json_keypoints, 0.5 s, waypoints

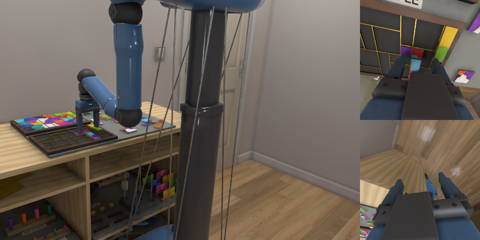R 403 -624 131, 0 0 -100, -78 -62 0, 94. L 361 224 56, 0 0 -100, 1 -100 0, 70. Base. Camera -867 860 532, 68 -67 -30, -69 -72 6
{"right": {"points": [402.7, -624.0, 250.7, 447.7, -588.4, 130.8, 358.5, -659.4, 130.5]}, "left": {"points": [361.0, 223.8, 175.6, 361.3, 179.0, 55.7, 360.7, 268.5, 55.6]}, "base": [0.0, 0.0, 0.000]}

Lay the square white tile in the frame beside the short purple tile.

{"right": {"points": [402.5, -624.3, 250.5, 447.6, -588.7, 130.8, 358.3, -659.6, 130.3]}, "left": {"points": [312.0, 76.8, 176.5, 314.6, 32.2, 56.5, 309.8, 121.6, 56.6]}}
